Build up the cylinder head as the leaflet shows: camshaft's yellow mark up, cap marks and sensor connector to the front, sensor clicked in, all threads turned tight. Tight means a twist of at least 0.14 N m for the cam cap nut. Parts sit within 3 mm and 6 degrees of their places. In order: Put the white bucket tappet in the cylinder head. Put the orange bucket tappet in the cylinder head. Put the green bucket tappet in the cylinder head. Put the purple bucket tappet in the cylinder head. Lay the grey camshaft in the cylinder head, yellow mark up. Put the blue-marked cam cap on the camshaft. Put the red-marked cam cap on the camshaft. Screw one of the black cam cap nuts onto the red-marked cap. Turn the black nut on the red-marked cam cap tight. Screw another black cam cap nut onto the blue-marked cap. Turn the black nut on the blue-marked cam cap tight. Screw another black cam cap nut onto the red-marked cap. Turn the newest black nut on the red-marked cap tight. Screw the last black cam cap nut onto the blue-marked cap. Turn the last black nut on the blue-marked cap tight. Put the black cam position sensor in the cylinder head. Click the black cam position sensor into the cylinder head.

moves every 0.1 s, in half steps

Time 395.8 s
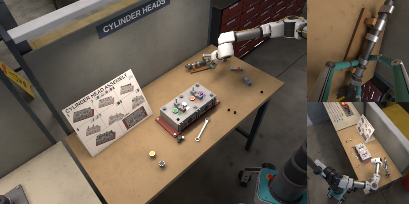C549 R560774568482579559493439579058t500498699i529521701m441536699e660693532

R499482507442500482500t500501497m504494501
R498482508440500483500t500501496m506491501
R498484508440500483500t500501495m509488501
R496486505443500484500t500507495m512488501
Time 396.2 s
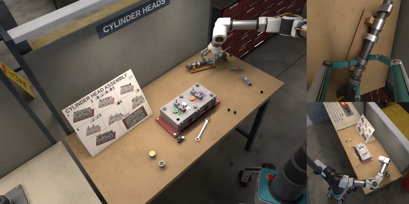C549 R561772568492596528488471595059t500493697i528518701m440532699e654691532

R496488505445500485500t500512496m515489501
R496488505451500486500t500514497m518491501
R497490502457500490500
R498492497471498493500
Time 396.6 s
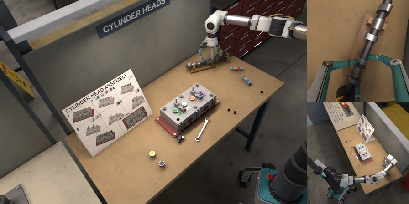C549 R561772569501600498488502599058t500494698i528518701m441532700e639689527

Rm503500500
R500494491m506499500
Rt500511496i486486496m509498499
Rt500510496m512495500
